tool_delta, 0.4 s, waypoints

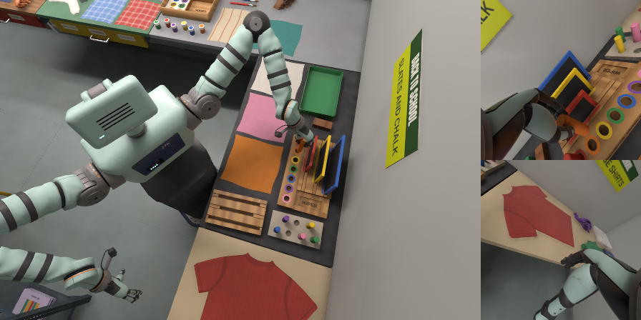R -441 876 -120, -8 99 9, 66 12 -74, 81, tips 13 -10 103, 18 89 104, 3 90 105. L 208 880 404, 0 100 -1, -92 0 39, 15, tips 13 -24 104, 18 -53 105, 3 -51 106. Base. Camera 1049, -6 93 36, 100 6 0

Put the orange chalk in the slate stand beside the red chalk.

R499501500500500500500 L475503532500500499486t500489497i500507498m500505498 B500500500
